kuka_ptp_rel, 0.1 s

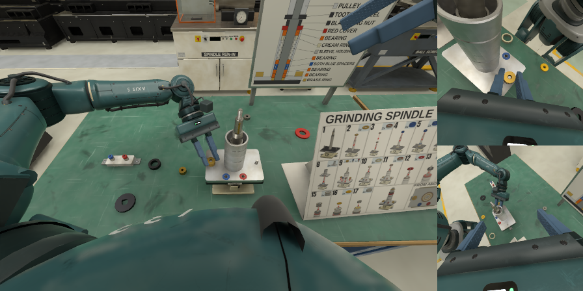R joints 82 37 -37 93 -71 95 -21, 460 -107 414, 6 74 -67, 100 -9 -2, 110. L joints 78 47 -92 96 -51 78 -93, 367 115 108, -51 -53 -67, -72 69 0, 24. Torso joints 429. Base. Head 15 50. Camera 103 20 502, 62 17 -77, 26 -97 0

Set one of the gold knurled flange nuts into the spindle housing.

R: PTP_REL {A1 -0.01, A2 0.05, A3 0.03, A4 0.07, A5 0.03, A6 0.00, A7 0.03}
L: PTP_REL {A1 0.02, A2 0.01, A3 0.00, A4 0.06, A5 -0.01, A6 -0.01, A7 0.05}
L: GRIP(39.1)
